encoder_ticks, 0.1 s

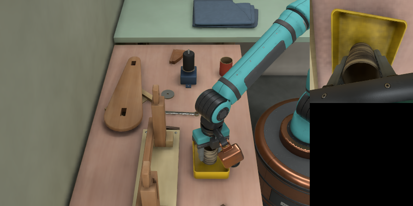R joints -29 7 110 0 63 -73, 610 309 36, 0 0 -100, -98 -22 0, 52. Camera 834 1129 1050, -5 -74 -67, -99 12 -6
1713,2126,3294,2044,2770,1216,52

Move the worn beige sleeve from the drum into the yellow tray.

1714,2128,3300,2045,2760,1215,49
